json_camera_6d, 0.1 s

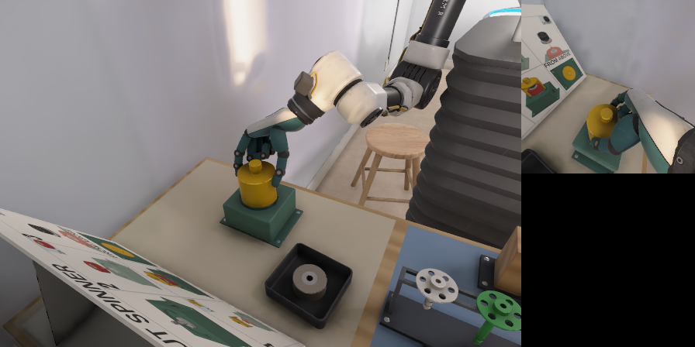R -5 3 603, -16 97 18, -90 -22 38, 44, tips 22 7 124, 14 89 125, 6 45 63, -11 43 56, -22 42 51. Base. Camera 486, -8 -79 -61
{"arm": {"position": [-0.005, 0.003, 0.603], "rotation": [-0.414, 0.105, -0.904, -0.897, -0.220, 0.385], "gripper": 0.044, "thumb": [0.022, 0.007, 0.124], "index": [0.014, 0.089, 0.125], "middle": [0.006, 0.045, 0.063], "ring": [-0.011, 0.043, 0.056], "little": [-0.022, 0.042, 0.051]}, "base": [0.000, 0.000, 0.000]}

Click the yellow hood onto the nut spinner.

{"arm": {"position": [-0.004, 0.003, 0.603], "rotation": [-0.415, 0.107, -0.904, -0.897, -0.214, 0.387], "gripper": 0.029, "thumb": [0.021, 0.038, 0.119], "index": [0.018, 0.056, 0.121], "middle": [0.006, 0.045, 0.063], "ring": [-0.011, 0.043, 0.056], "little": [-0.022, 0.042, 0.051]}, "base": [0.000, 0.000, 0.000]}
